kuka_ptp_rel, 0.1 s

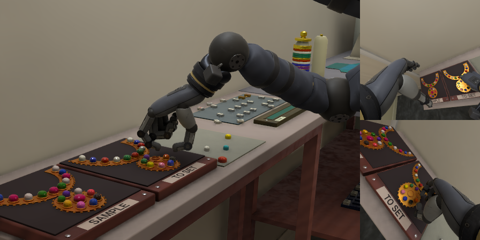R joints 48 30 -47 103 33 -84 39, 590 -124 34, 0 0 -100, 99 17 0, 10, tips 17 29 106, 18 65 108, 7 43 69, -10 41 60, -21 39 54. L joints 109 11 -70 71 67 -99 55, 611 11 365, 0 0 -100, -100 0 0, 96, tips 15 12 123, 21 -106 124, 4 -106 125, -13 -107 122, -28 -104 102. Torso joints 665. Camera 264 829 360, 29 -92 -25, -95 -31 4

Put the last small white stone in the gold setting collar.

R: PTP_REL {A1 -0.85, A2 2.53, A3 1.47, A4 1.76, A5 1.18, A6 -0.27, A7 -0.12}
R: GRIP(9.9)
R: SET_little({little_x -0.4, little_y 0.2, little_z 0.9})
